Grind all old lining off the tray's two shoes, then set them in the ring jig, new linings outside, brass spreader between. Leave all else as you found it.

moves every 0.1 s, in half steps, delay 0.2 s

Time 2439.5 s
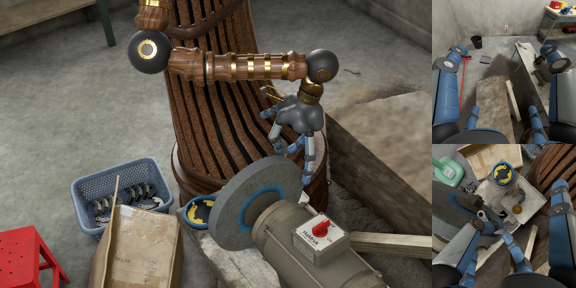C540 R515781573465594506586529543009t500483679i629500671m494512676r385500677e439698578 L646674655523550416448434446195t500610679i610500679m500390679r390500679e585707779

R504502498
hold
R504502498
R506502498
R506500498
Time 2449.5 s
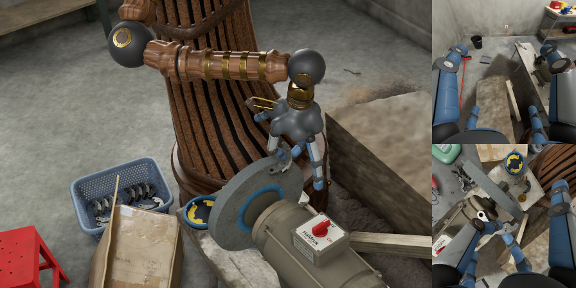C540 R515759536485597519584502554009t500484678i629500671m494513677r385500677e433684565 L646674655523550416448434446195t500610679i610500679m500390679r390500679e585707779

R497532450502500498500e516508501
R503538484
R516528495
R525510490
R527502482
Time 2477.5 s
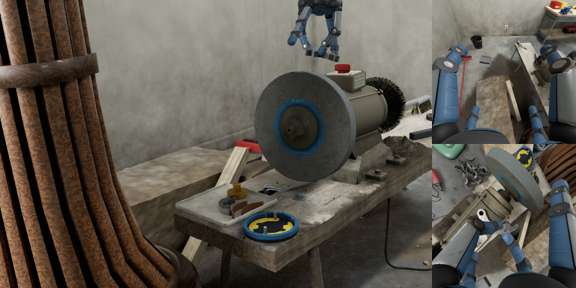C515 R563528586486597481425502566010t500484679i629500671m494514677r385500677e550452499 L409443677575550543565434463195t500610679i610500679m500390679r390500679e303476587

R366494458500498492500e461528438
R367498460497496493500e487502453
R372516469491494492500e493504482
R379536481485494491500
R392558500480492490500
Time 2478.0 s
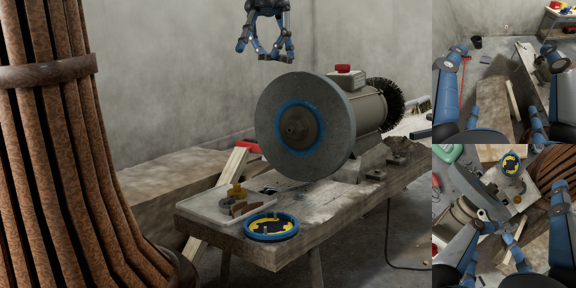C515 R528527574496598480424510564010t500484679i629500671m494514677r385500677e542458488 L409443677575550543565434463195t500610679i610500679m500390679r390500679e303476587

R410568513478492490500
R446548514485494493500
R480518506
hold
Rt500518489m506480488
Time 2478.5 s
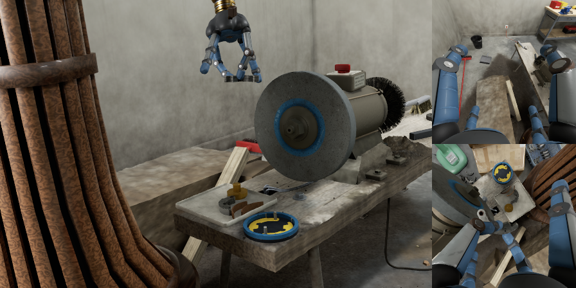C515 R509539575505594466422525557010t500484679i629500671m494514677r385500677e537466501 L409443677575550543565434463195t500610679i610500679m500390679r390500679e303476587

hold
hold
hold
R501500504
hold
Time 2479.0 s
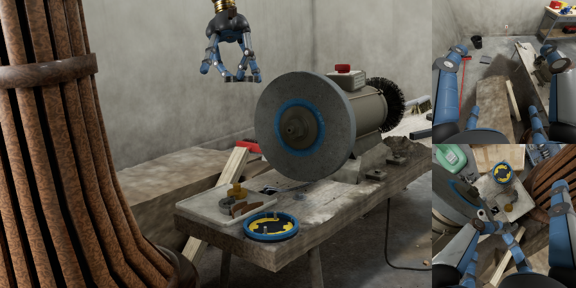C515 R509539574505594467422524557010t500484679i629500671m494514677r385500677e537466501 L409443677575550543565434463195t500610679i610500679m500390679r390500679e303476587

hold
hold
hold
hold
hold
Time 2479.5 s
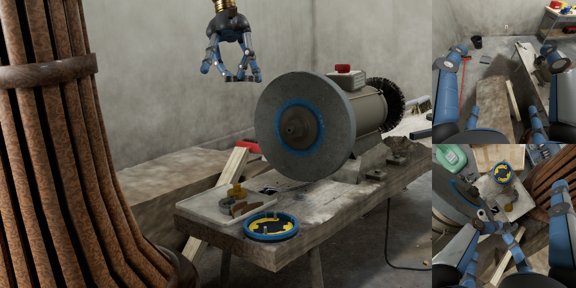C515 R510539575505594467422524557010t500484679i629500671m494514677r385500677e537466501 L409443677575550543565434463195t500610679i610500679m500390679r390500679e303476587

hold
hold
R516518493
R532536484500502498500
R538542483
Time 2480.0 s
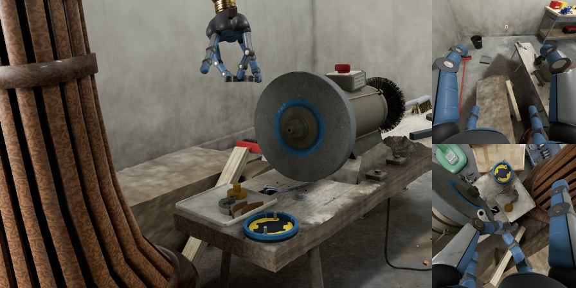C515 R511540574505594467422524557010t500484679i629500671m494514677r385500677e537465500 L408443677575550543565434463195t500610679i610500679m500390679r390500679e303476587

R533538486
R526530491
R520520494
R511510498500500498500
hold
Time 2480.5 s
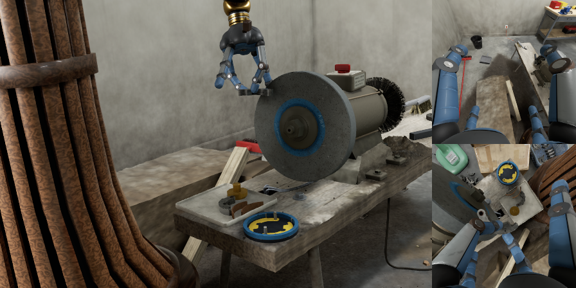C515 R519549570505594467422524558010t500484679i629500671m494514677r385500677e538464495 L409443677575550543565434463195t500610679i610500679m500390679r390500679e303476587

hold
hold
hold
hold
hold
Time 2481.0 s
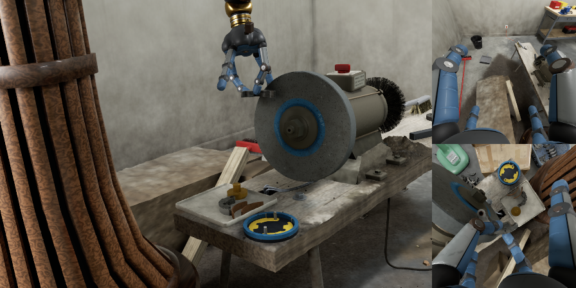C515 R520550570505594467423525558010t500484679i629500671m494514677r385500677e538464495 L409443677575550543565434463195t500610679i610500679m500390679r390500679e303476587

hold
hold
hold
hold
hold
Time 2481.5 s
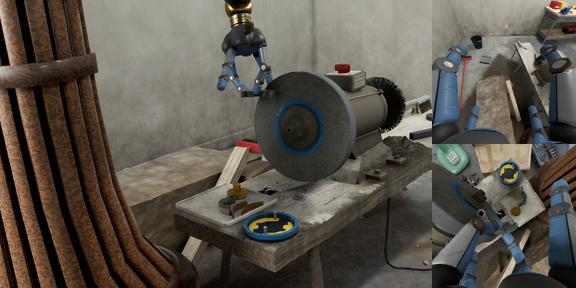C515 R520550570505594467423525558010t500484679i629500671m494514677r385500677e538464495 L409443677575550543565434463195t500610679i610500679m500390679r390500679e303476587

hold
hold
R501500504495500505500
R504498509490500508500
R504500509
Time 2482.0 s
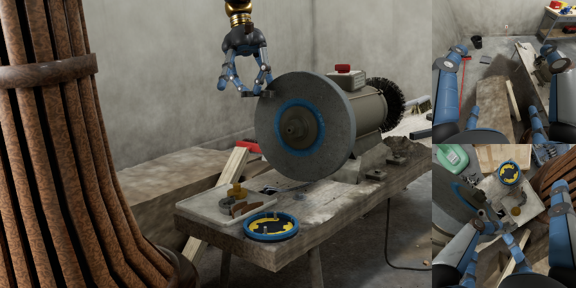C515 R520549570503594465422524558010t500484679i629500671m494514677r385500677e538464496 L409443677575550543565434463195t500610679i610500679m500390679r390500679e303476587

R503502507498500502500
R501502504
R501500504
R501500506
hold
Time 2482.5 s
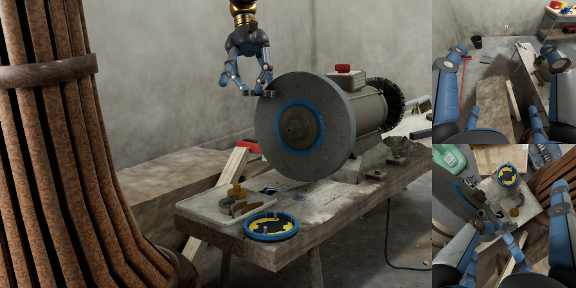C515 R521549571501593463421524557010t500484679i629500671m494514677r385500677e538464498 L409443677575550543565434463195t500610679i610500679m500390679r390500679e303476587

hold
R503502507
hold
hold
hold
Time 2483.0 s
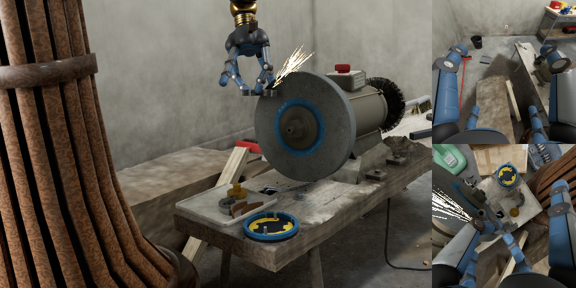C515 R521549571501593463422524558010t500483679i629500671m493514677r385500677e538464499 L409443677575550543565434463195t500610679i610500679m500390679r390500679e303476587

hold
hold
Rt500518490m508478486
hold
hold
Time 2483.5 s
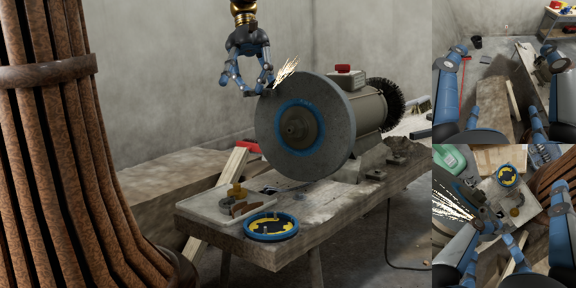C515 R521549571501593463422524558012t500483679i629500671m492514677r385500677e538464499 L409443677575550543565434463195t500610679i610500679m500390679r390500679e303476587

hold
hold
hold
hold
hold
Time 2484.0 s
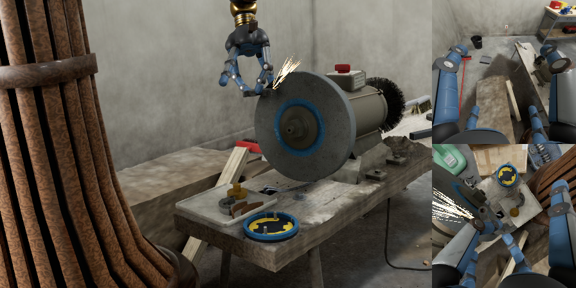C515 R521549571501593463422524558012t500483679i629500671m492514677r385500677e538464499 L409443677575550543565434463195t500610679i610500679m500390679r390500679e303476587

R496504499507498495500
R491504494510498492500
R489502492507498493500
R489498492m507477485
R484490499
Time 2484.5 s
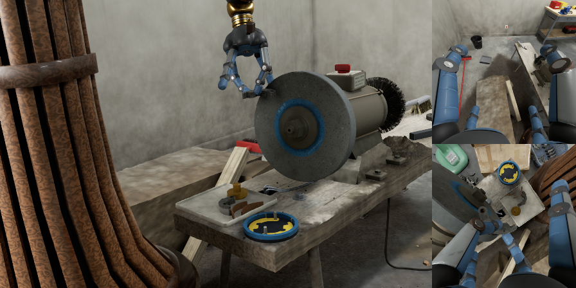C515 R520550570505595468423524558012t500483679i629500671m492514678r385500677e538464495 L409443677575550543565434463195t500610679i610500679m500390679r390500679e303476587

R480484508
R486488508
R495496505
hold
hold
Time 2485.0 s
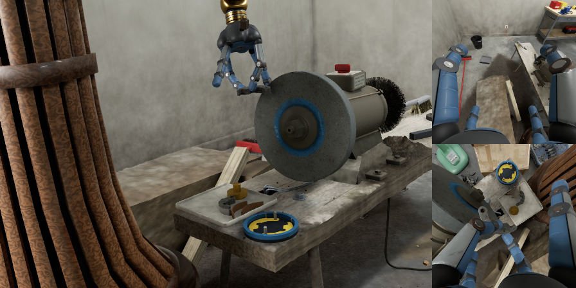C515 R517547570506595468422524558012t500483679i629500671m492514678r385500677e538464495 L409443677575550543565434463195t500610679i610500679m500390679r390500679e303476587

hold
hold
R498502502
hold
hold
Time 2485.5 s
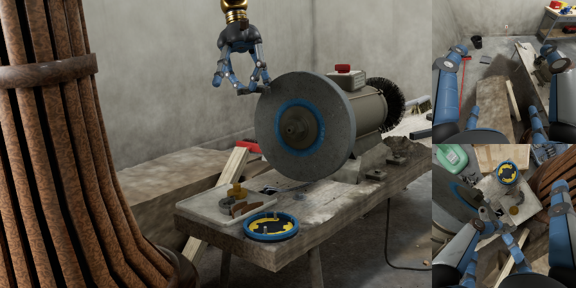C515 R517547570505595468422524558012t500483679i629500671m492514678r385500677e538464495 L409443677575550543565434463195t500610679i610500679m500390679r390500679e303476587

hold
hold
hold
hold
R485468501e510490490
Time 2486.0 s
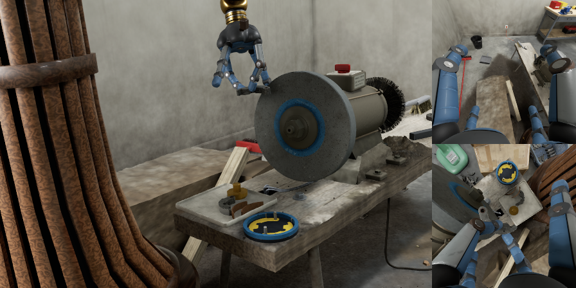C515 R517547570505595468422524558012t500483679i629500671m492514678r385500677e537464495 L409443677575550543565434463195t500610679i610500679m500390679r390500679e303476587

R470438498502496500500t501517490m506477485e513484486
R466436487511478506500
R468450476520458510500
R473466468528446512500
R476478467531440510500e525436393
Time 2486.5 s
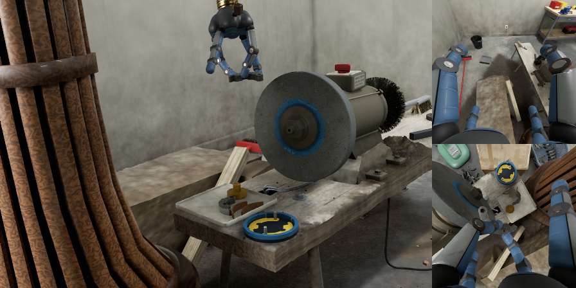C515 R510534567507598481411514542012t500483679i629500671m492514677r385500677e542459489 L409443677575550543565434462195t500610679i610500679m500390679r390500679e303476587

R478482465531436506500e492454372
R478482467528440501500e466468367
R485488481518464499500e471478409
hold
hold
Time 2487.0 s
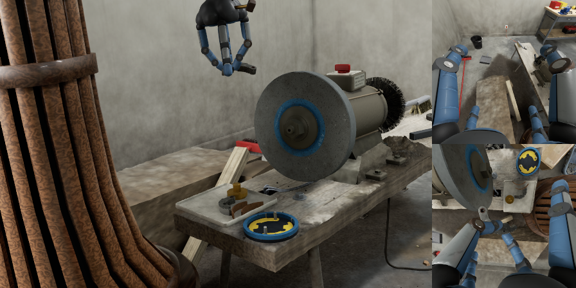C515 R505529560507599507400507500012t500483679i629500671m492514677r385500677e540449462 L408443676575549543565434462195t500610679i610500679m500390679r390500679e303476587

R499502504
hold
hold
hold
hold
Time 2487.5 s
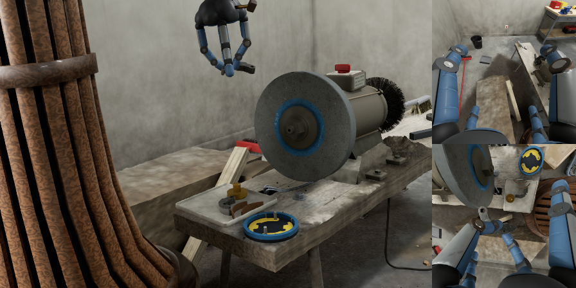C515 R505529560506600507400506500012t500483679i629500671m492514677r385500677e540449462 L409443677575550543565434463195t500610679i610500679m500390679r390500679e303476587

hold
hold
Rt501517490m505477485
hold
hold
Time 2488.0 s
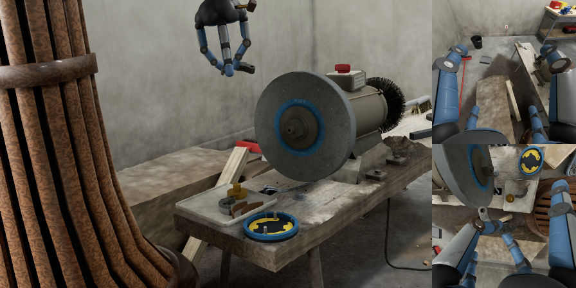C515 R505529560506600507400506500012t500483679i629500671m492514677r385500677e540449462 L409443677575550543565434463195t500610679i610500679m500390679r390500679e303476587

hold
hold
hold
hold
hold
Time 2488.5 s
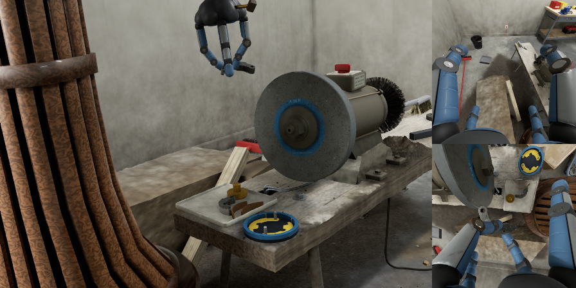C515 R505529560506600507400506500012t500483679i629500671m492514677r385500677e540449462 L409443677575550543565434463195t500610679i610500679m500390679r390500679e303476587

hold
hold
hold
hold
hold
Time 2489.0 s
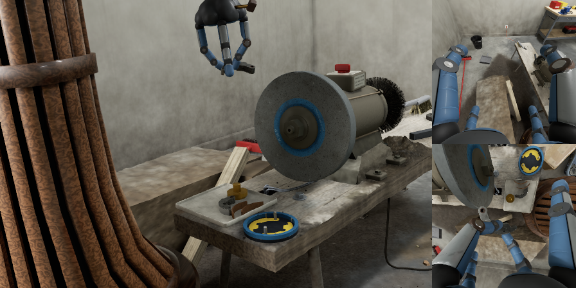C515 R505529560506600507400506500012t500483679i629500671m492514677r385500677e540449462 L409443677575550543565434463195t500610679i610500679m500390679r390500679e303476587

hold
hold
Rt501517490m505476484
hold
hold
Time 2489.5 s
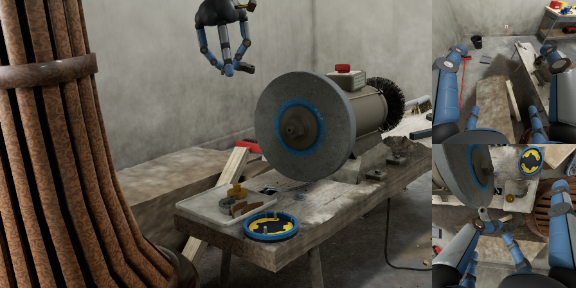C515 R505529560506600507400506500012t500483679i629500671m492514677r385500677e540449462 L409443677575550543565434463195t500610679i610500679m500390679r390500679e303476587

hold
hold
hold
hold
hold
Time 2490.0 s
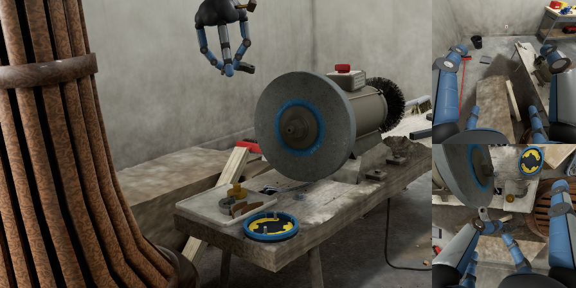C515 R505529560506600507400506500012t500483679i629500671m492514677r385500677e540449462 L409443677575550543565434463195t500610679i610500679m500390679r390500679e303476587

hold
hold
hold
Rt501516490m504476484
hold
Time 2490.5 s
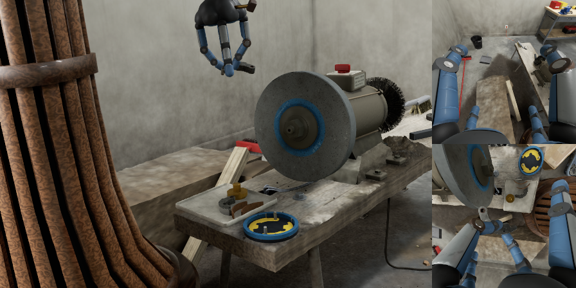C515 R505529560506600507400506500012t500483679i629500671m492514677r385500677e540449462 L409443677575550543565434463195t500610679i610500679m500390679r390500679e303476587

hold
hold
hold
hold
hold
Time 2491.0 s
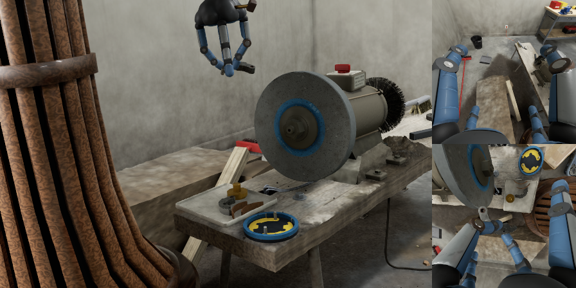C515 R505529560506600507400506500011t500483679i629500671m491514677r385500677e540449462 L409443677575550543565434463195t500610679i610500679m500390679r390500679e303476587

hold
hold
hold
hold
hold
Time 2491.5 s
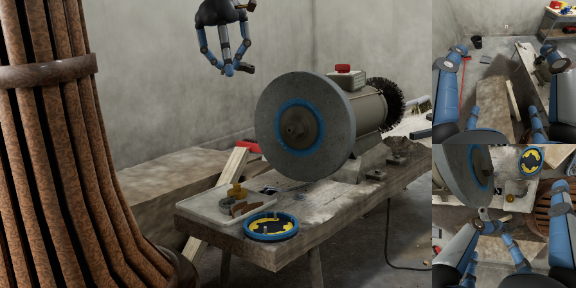C515 R505529560506600507400506500011t500483679i629500671m491514677r385500677e540449462 L409443677575550543565434463195t500610679i610500679m500390679r390500679e303476587

Rt501516491m506477485
hold
hold
hold
hold
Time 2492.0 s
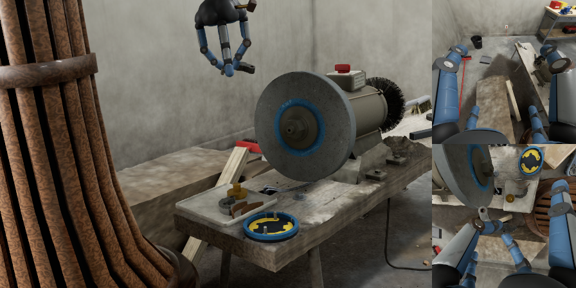C515 R505529560506600507400506500011t500483679i629500671m491514677r385500677e540449462 L409443677575550543565434463195t500610679i610500679m500390679r390500679e303476587

hold
hold
hold
hold
hold
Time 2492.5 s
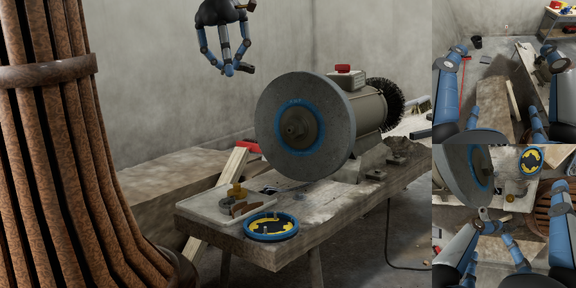C515 R505529560506600507400506500011t500483679i629500671m491514677r385500677e540449462 L409443677575550543565434463195t500610679i610500679m500390679r390500679e303476587

hold
hold
hold
hold
hold
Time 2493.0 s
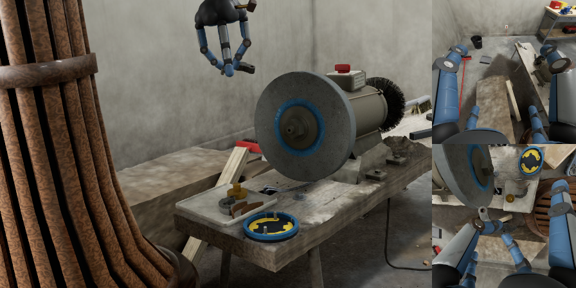C515 R505529560506600507400506500011t500483679i629500671m491514677r385500677e540449462 L409443677575550543565434463195t500610679i610500679m500390679r390500679e303476587

hold
hold
hold
hold
hold
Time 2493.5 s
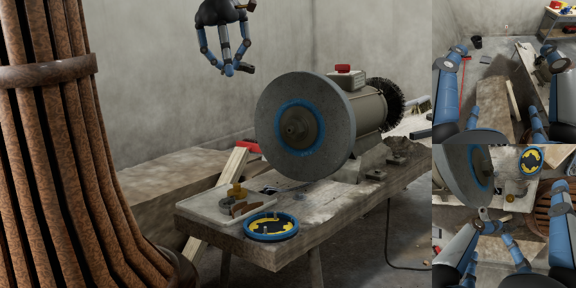C515 R505529560506600507400506500011t500483679i629500671m491514677r385500677e540449462 L409443677575550543565434463195t500610679i610500679m500390679r390500679e303476587

hold
hold
hold
hold
hold
